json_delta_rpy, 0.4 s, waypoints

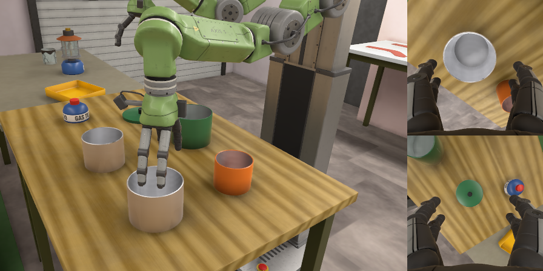R 397 -322 255, 22 13 -97, 82 -56 11, 119, tips 18 -68 147, 18 67 147, -18 67 147, -18 -67 147. L 639 185 133, 0 0 -100, -74 -67 0, 126, tips 18 74 147, 18 -74 147, -18 -74 147, -18 74 147. Camera 970 698 490, -59 -68 -44, -77 64 4

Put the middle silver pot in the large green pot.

{"right": {"position": {"x": 0.2, "y": -0.1, "z": 0.0}, "thumb": {"thumb_x": 0.0, "thumb_y": 0.3, "thumb_z": 0.3}, "index": {"index_x": 0.0, "index_y": 0.3, "index_z": 0.4}, "middle": {"middle_x": 0.0, "middle_y": 0.3, "middle_z": 0.4}, "ring": {"ring_x": 0.0, "ring_y": -0.3, "ring_z": 0.4}}, "left": {"position": {"x": 12.7, "y": 0.6, "z": -25.6}, "thumb": {"thumb_x": 0.0, "thumb_y": -1.5, "thumb_z": 0.0}, "index": {"index_x": 0.0, "index_y": 1.5, "index_z": 0.0}, "middle": {"middle_x": 0.0, "middle_y": 1.5, "middle_z": 0.0}, "ring": {"ring_x": 0.0, "ring_y": -1.5, "ring_z": 0.0}}}
